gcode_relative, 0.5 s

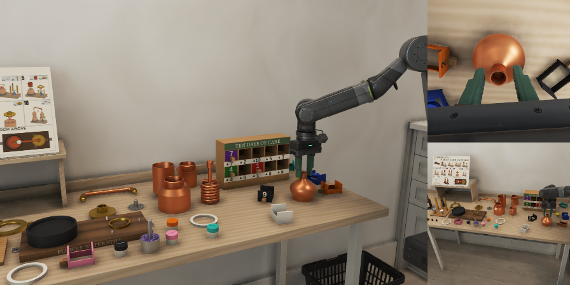R 429 336 95, 0 0 -100, -8 100 0, 39. Base. Camera -592 1153 506, 89 -40 -23, -42 -91 0

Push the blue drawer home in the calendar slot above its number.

G91 G1 X14.1 Y-58.0 Z67.9 A-0.3 B1.1 C0.5 S36.2
